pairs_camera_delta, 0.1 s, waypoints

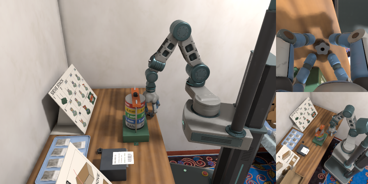R 73 131 1251, -2 88 48, 47 43 -77, 44, tips 0 -32 157, 32 0 157, 0 31 158, -31 0 158. Base. Camera 1529, 2 -88 -47

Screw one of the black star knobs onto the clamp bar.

position x=+0 y=+3 z=+2 rotation rx=+0.0 ry=+0.0 rz=+0.2 grip=-20 thumb thumb_x=+0 thumb_y=+9 thumb_z=+0 index index_x=-10 index_y=+0 index_z=+0 middle middle_x=+0 middle_y=-10 middle_z=+0 ring ring_x=+9 ring_y=+0 ring_z=+0 | base forward=+1 left=+0 turn_left=+0.0
